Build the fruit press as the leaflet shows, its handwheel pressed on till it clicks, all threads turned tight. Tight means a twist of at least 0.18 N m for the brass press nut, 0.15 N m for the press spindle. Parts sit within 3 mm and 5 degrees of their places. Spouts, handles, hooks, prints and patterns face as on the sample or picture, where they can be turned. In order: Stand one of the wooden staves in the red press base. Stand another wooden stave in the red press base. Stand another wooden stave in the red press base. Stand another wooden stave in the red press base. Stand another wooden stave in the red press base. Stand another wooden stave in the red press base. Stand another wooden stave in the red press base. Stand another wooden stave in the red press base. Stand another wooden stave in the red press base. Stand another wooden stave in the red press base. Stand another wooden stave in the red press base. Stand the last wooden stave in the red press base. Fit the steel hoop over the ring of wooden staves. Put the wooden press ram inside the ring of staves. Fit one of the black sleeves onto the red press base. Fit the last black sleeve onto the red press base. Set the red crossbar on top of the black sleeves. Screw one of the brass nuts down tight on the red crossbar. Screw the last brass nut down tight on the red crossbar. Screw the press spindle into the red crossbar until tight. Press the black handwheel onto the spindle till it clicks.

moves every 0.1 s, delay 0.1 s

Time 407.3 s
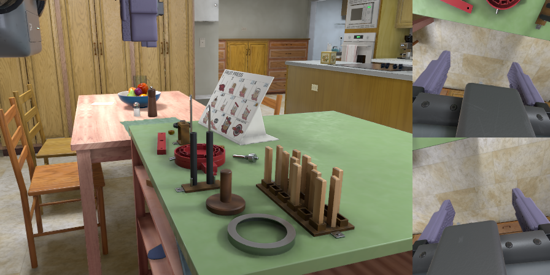C515 R479502364501600500530500405094e459413435 L458507523499600500530500405094e397397558

hold
B499500503
B497499509
B495497518
B493495528
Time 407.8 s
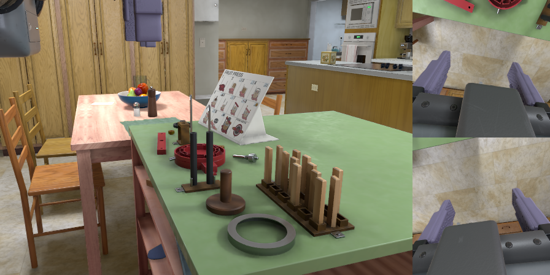C515 R481502365501600500532500405094e459413436 L456507524499600500532500405094e396397558

B490493537
B488492545
B486491552
B484490559
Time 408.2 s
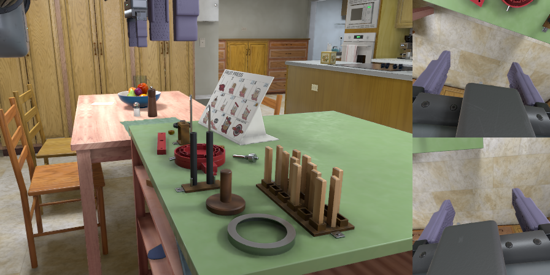C515 R490502375501600500543500410094e460413442 L447507530500600499543500410094e385397556

B482489565
B481488570
B480487574
B479487577
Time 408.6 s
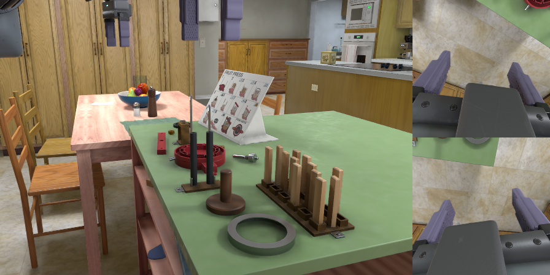C515 R503502394500600500560500420094e460413453 L429507537500600499560500420094e364397550

B479486580
B479486581
B479486580
B479486579
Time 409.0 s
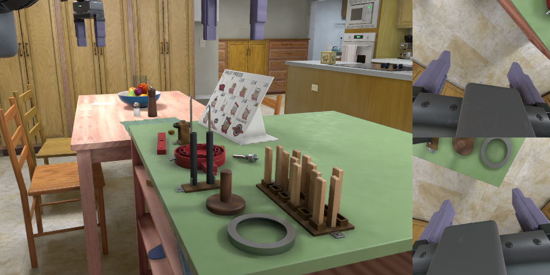C515 R513502420500600500578500437094e457413466 L407507540500600499578499437094e340397538

B479486577
B480487573
B482488569
B483489564
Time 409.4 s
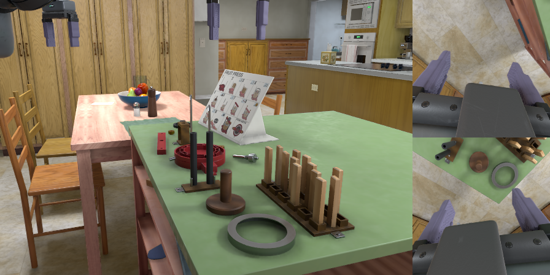C515 R517502446500600500590500457094e451413478 L385507538500600499590499457094e321397520

B485490557
B486491550
B488493543
B491495535
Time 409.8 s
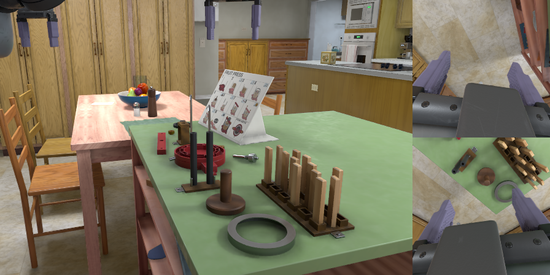C515 R516502465500600500596500473094e445413486 L371507534500600499596499473094e309397504

B493496526
B495497516
B498499507
hold
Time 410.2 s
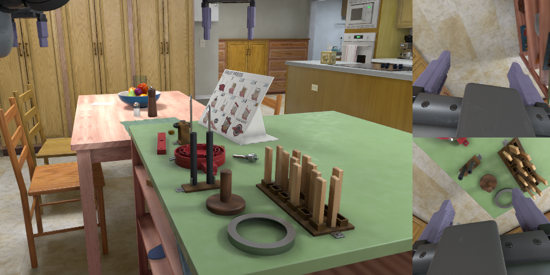C515 R514502472500600500598500479094e442413489 L365507531500600499598500480094e305397496

hold
hold
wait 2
R500501500 L500501500
R500507500e500507500 L500507500e500507500
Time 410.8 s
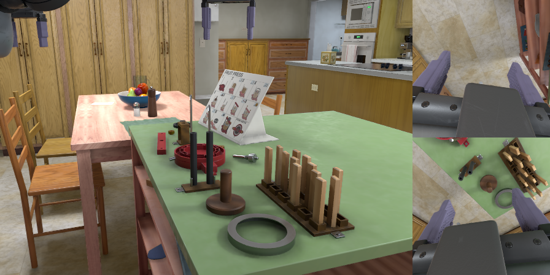C515 R514502473500600501598500479094e442413490 L365507532500600499598500480094e305397496

R500515500e500516500 L500515500e500516500
R500522500e500522500 L500522499e500521501
R500525500e501523501 L500525500e501522502
R500525500e501522501 L500525500e501522502
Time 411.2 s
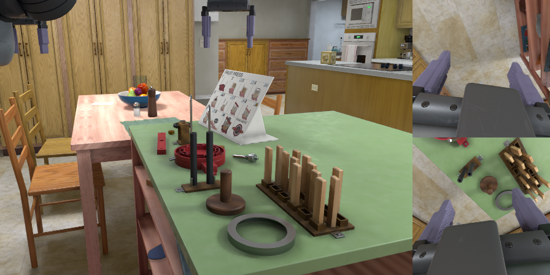C515 R514508473500600501598500479094e442419490 L365513532500600499598500480094e305403496

R500523500e500522501 L500523500e500521501
R500519500e499520500 L500519500e499520499
R500513500e498517498 L500513500e498518496
R500505500 L500505500e498510496
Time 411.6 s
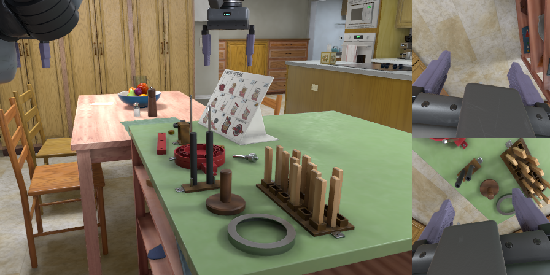C515 R514518473500600501598500479094e442429490 L365523532500600499598500480094e305412497

hold
hold
R500501500
hold
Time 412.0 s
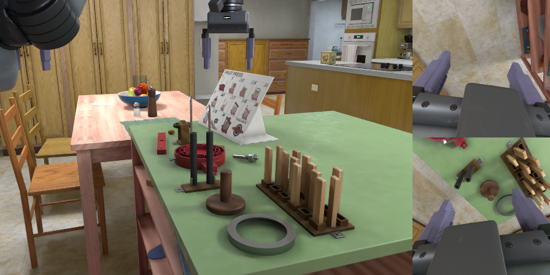C515 R514519473500600501598500479094e442431490 L365524532500600499598500480094e305415496

R500499500500500500460
R502494499500499500460
R506491498501497500460
R513500496502494500500
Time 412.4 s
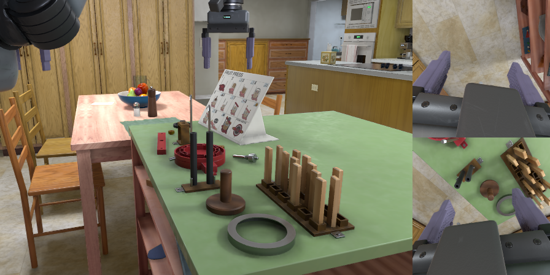C515 R514519473500600501598500480094e442431489 L364525532500600499598500480094e305415496

R521514494502490500460
R526529492503487500460
R529538492504486500467
R529544491504486500500
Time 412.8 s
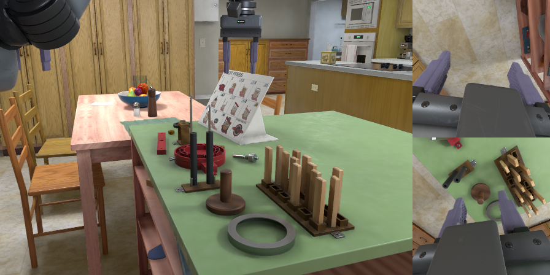C515 R523524470500600504600500494045e452433487 L365525532500600499598500480094e305415496

R528546492504487500500
R525547492503488499500
R522548493503489499500
R518548495503491500500
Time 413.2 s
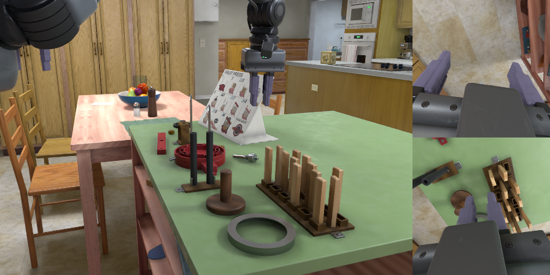C515 R535543466498600509599500514021e471445484 L365525532500600499598500480094e305415496

R513543496502494500500
R507532498501496500500
R503520499
R501509500
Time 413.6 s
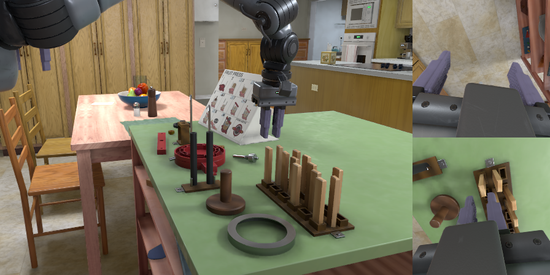C515 R540561464497599512597501524021e482456481 L364525532500600499598500480094e305415496

hold
hold
hold
R500505500500499499500
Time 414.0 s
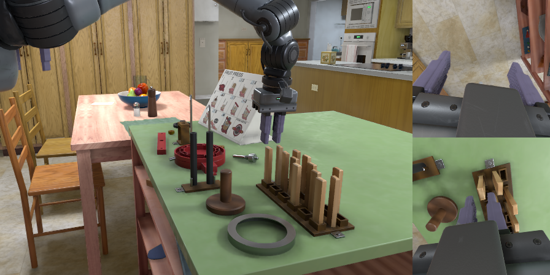C515 R541564464497599512597500525021e483457481 L365525532500600499598500480094e305415496

R501510500500497500500
R500517500
R500522499500499500500
R499520499
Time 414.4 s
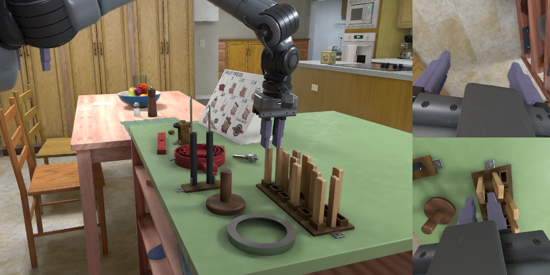C515 R541568464496599512596500527021e484460481 L365525532500600499598500480094e305415496

R500513500
R501506501
hold
hold
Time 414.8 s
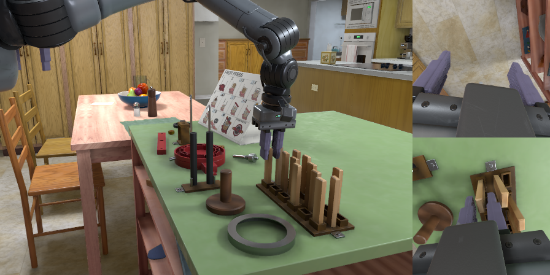C515 R541574464497599512596500527021e486464481 L365525532500600499598500480094e305415496

R500500500500500500479
hold
hold
hold
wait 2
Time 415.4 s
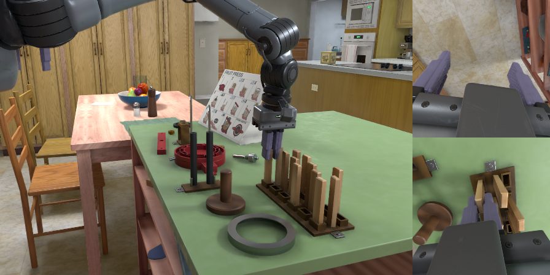C515 R541574464497599512596500527009e486464481 L365525532500600499598500480094e305415496

R500499500
R499493500500499500500
R498486502
R496475507500496500500
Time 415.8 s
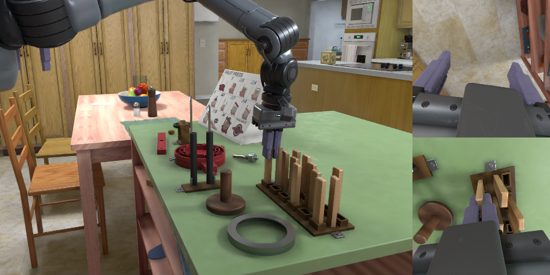C515 R541573464497599512596500528008e486463481 L364525532500600499598500480094e305415496

R491467514500492500500
R485468523500488500500
R481474530500484500500
R479482533500482501500
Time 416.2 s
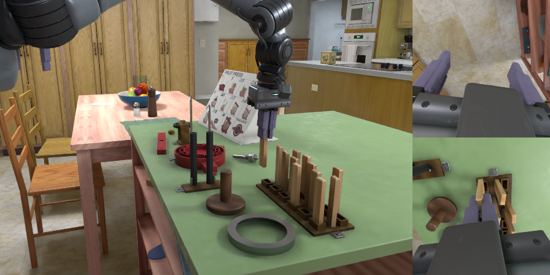C515 R537561470496599511592499538008e478456486 L365525532500600499598500480094e305415496

R479489533500482501500
R479494533500482500500
R478496533500482500500
R478498533500482500500
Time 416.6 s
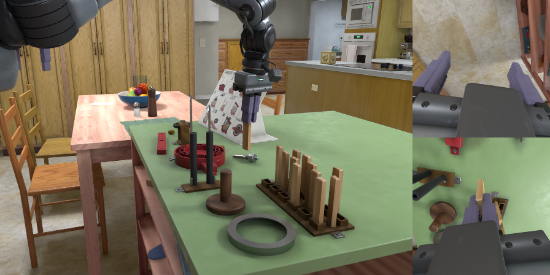C515 R528555485493599510578500562008e467453493 L365525532500600499598500480094e305415496

R479501533500482500500
R479502533500482500500
R479502533500482501500
R479503533500482501500
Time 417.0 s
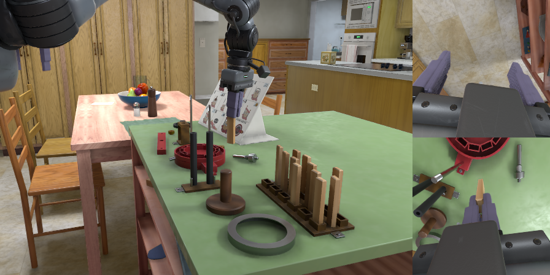C515 R518555500491599507558500581008e457454500 L364525532500600499598500480094e305415496

R479504532500483500500
R479504533501483500500
R479504533501482500500
R479505533500482500500
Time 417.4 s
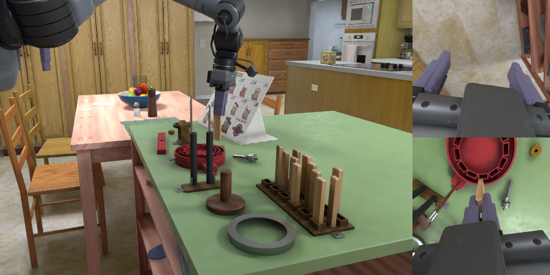C515 R509556514489599504535500594008e449457505 L364525532500600499598500480094e305415496

R479506533500482500500
R480508532500482500500
R481509530500484500500
R486510521501489500500
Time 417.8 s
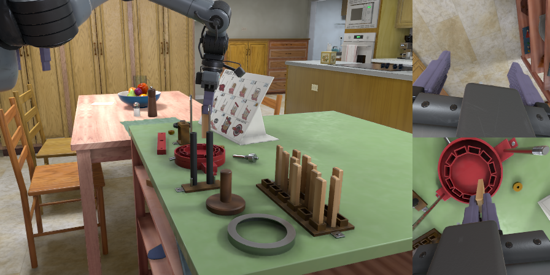C515 R500559529488599501507500600008e443461509 L365525532500600499598500480094e305415496

R493509512501493500500
R498506505
hold
hold
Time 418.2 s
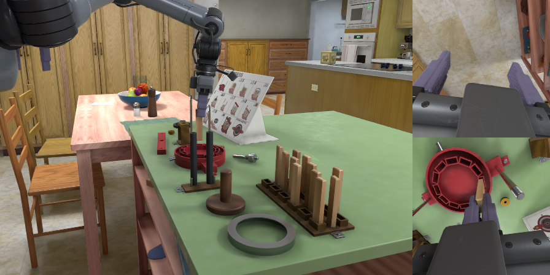C515 R496563535488599500495500600008e441464510 L365525532500600499598500480094e305415496

hold
R500504499
R500508499
R500512499
R500513500
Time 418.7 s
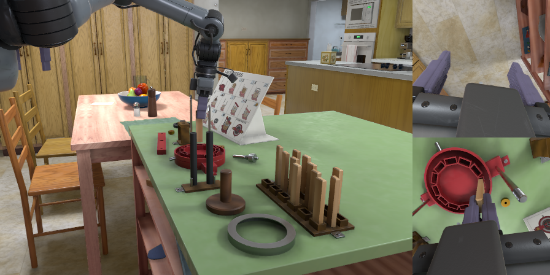C515 R496565535488599500495500600008e441465511 L365525532500600499598500480094e305415496

R500512500
R500510500
R500505500
hold
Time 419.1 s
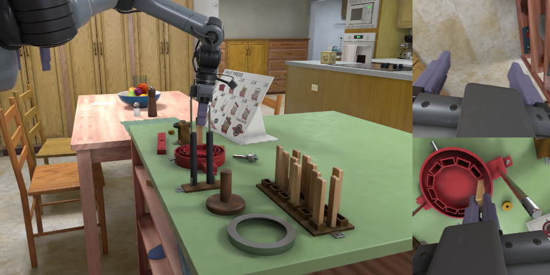C515 R496570535488599500495499600008e442468511 L364525532500600499598500480094e305415496

R500500500
hold
R500500500499500500510
R500500500499500500509
hold
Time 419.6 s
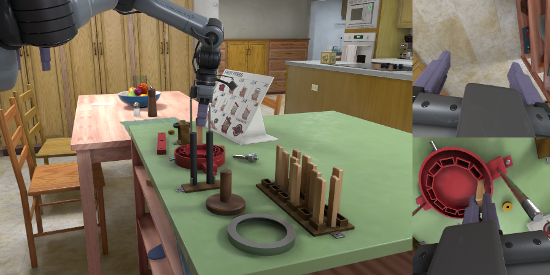C515 R496570535488599499495500600008e442469511 L364525532500600499598500480094e305415496

hold
R500499500
R500493500
R501485499500501500510
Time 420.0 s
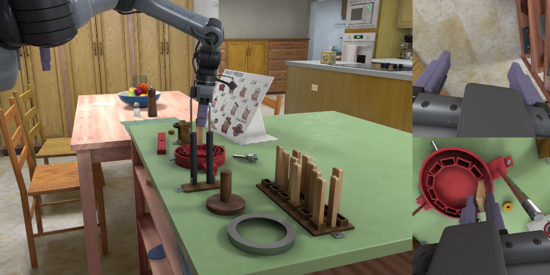C515 R496570535488599499495500600017e442469511 L364525532500600499598500480094e305415496

R505472495500504500500
R509463489500507499500
R515464482500511499500
R519471476500516499500
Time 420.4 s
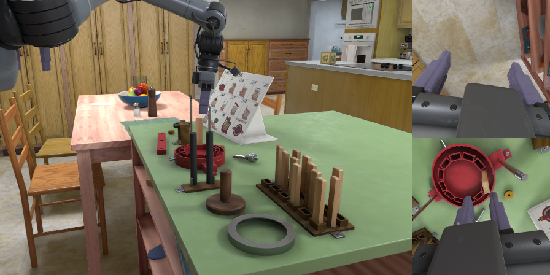C515 R499557532489599500503500600027e441462509 L365525532500600499598500480094e305415496

R522479472500518499500
R522486472500518499500
R522493472499518499500
R522497472499518498500
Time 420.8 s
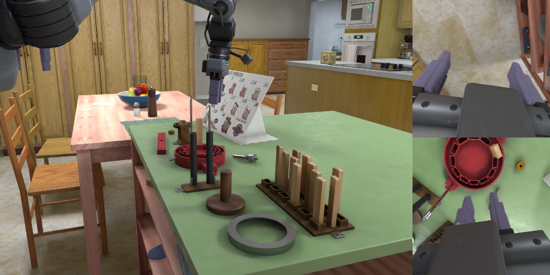C515 R508549520491600503530500595027e445454505 L364525532500600499598500480094e305415496

R523500472499518498500
R523501472499519499500
R523503471499519499500
R523505471499518498500
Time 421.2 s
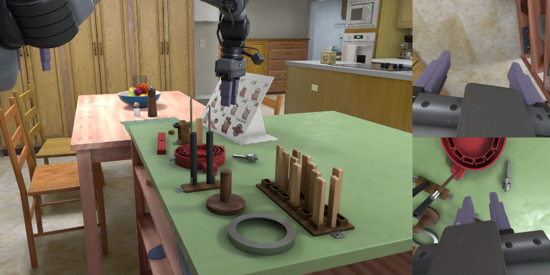C515 R518549507494600504556500583027e452452502 L365525532500600499598500480094e305415496

R522506472499518498500
R522506472499518499500
R523506472499518499500
R523507472498518499500
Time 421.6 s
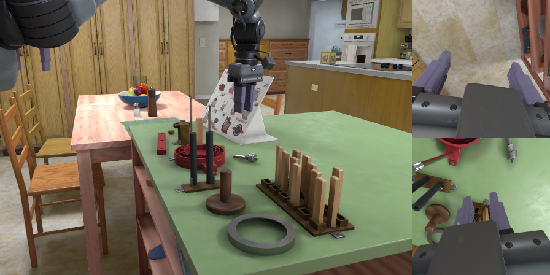C515 R528551494497600504576500565027e460453498 L365525532500600499598500480094e305415496

R522508471498518499500
R522509471499519499500
R523510471499519499500
R522511472498518499500
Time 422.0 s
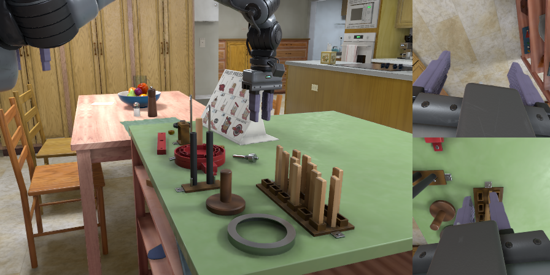C515 R538555482499600503591500541027e470454492 L364525532500600499598500480094e305415496

R521513472498517499500
R520516474499516499500
R514516482499512499500
R507513491499506500500
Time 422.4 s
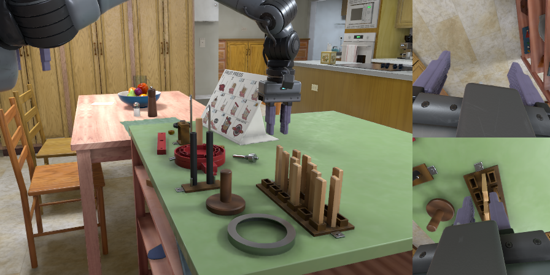C515 R547561470500600500599500516027e480458485 L365525532500600499598500480094e305415496

R503508497500502500500
hold
R500500500
hold
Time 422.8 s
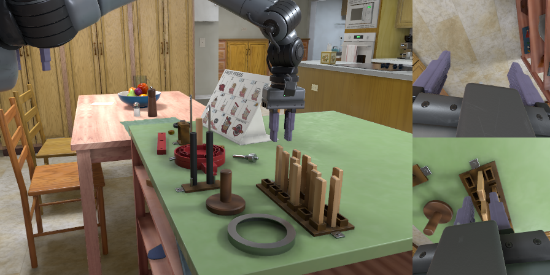C515 R548564468500600500599500513027e482460484 L365525532500600499598500480094e305415496

hold
R500504500
R500510500
R499517500
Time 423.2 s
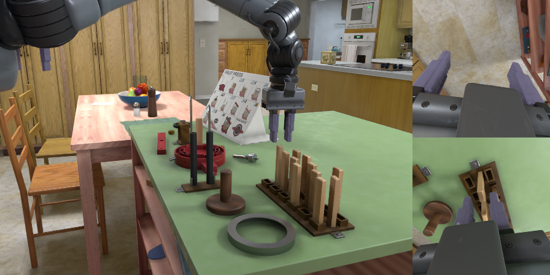C515 R548565469500600500599500513027e482460484 L365525532500600499598500480094e305415496

R499521500
R500518500
R500512500
R501506500
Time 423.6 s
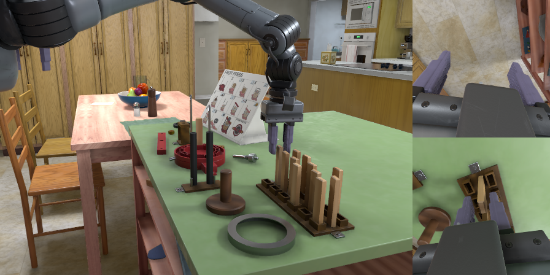C515 R548573468500600500599500513027e484465484 L364525532500600499598500480094e305415496

hold
hold
R499500500500500500473
hold
hold
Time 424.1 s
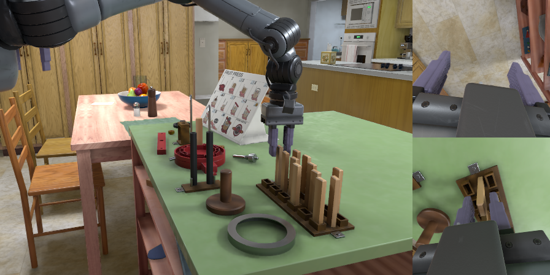C515 R548574468500600500599500513027e485466484 L365525532500600499598500480094e305415496

hold
hold
hold
R501498500
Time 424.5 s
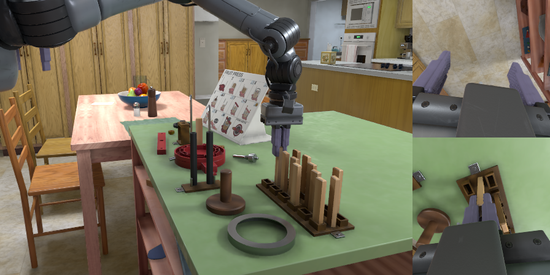C515 R548574468500600500599500513008e485466484 L365525532500600499598500480094e305415496

R501493500
R500486500
R498475502500499500500
R496466505500497500500
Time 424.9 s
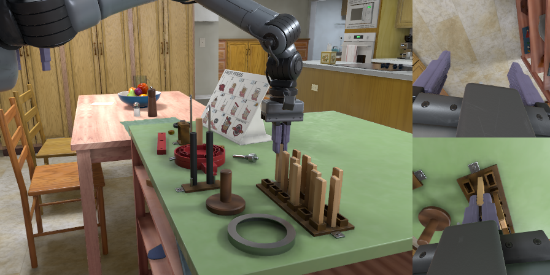C515 R548571468500600500599500513008e484464484 L365525532500600499598500480094e305415496

R490464515500494500500
R482467525500490500500
R476473533500486501500
R474479536499484501500
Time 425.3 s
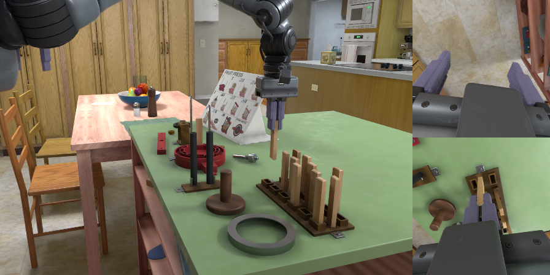C515 R543556475501600500597499522008e475455488 L365525532500600499598500480094e305415496

R473483538499484500500
R472486539500484500500
R471486539500483501500
R472486539500483501500
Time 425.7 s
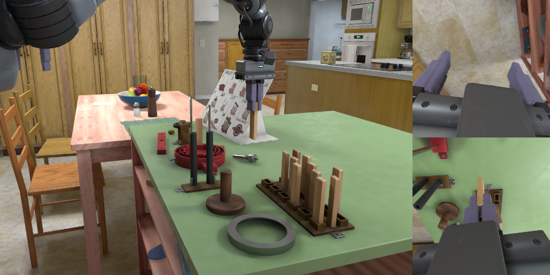C515 R532548491501600500589500545008e461450496 L364525532500600499598500480094e305415496

R472486540500483500500
R472486539500483500500
R472485539500483500500
R472486539501483501500
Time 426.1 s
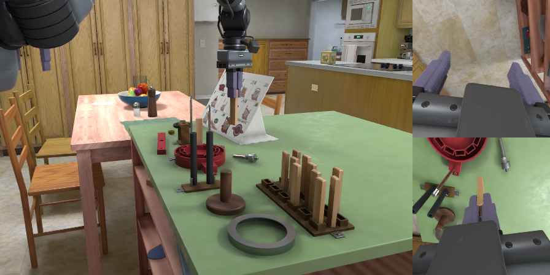C515 R519542509500600499574500567008e448448501 L364525532500600499598500480094e305415496

R472489540501484501500
R472493539500484500500
R476503533500486500500
R482515525500489500500
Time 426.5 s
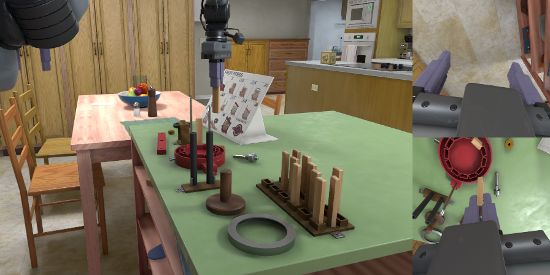C515 R507537526500600500555500583008e438447503 L365525532500600499598500480094e305415496

R490529514500494500500
R496540505
R500544500
R500541500501500500500
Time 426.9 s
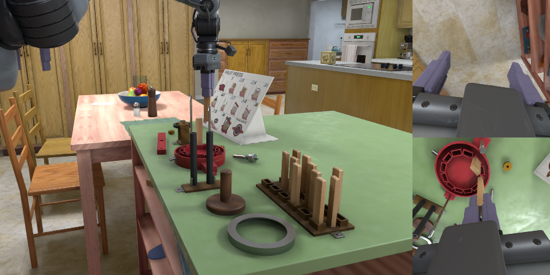C515 R502548533500600499546501589008e436455508 L364525532500600499598500480094e305415496

R500530500
R500518500
R501508500
hold
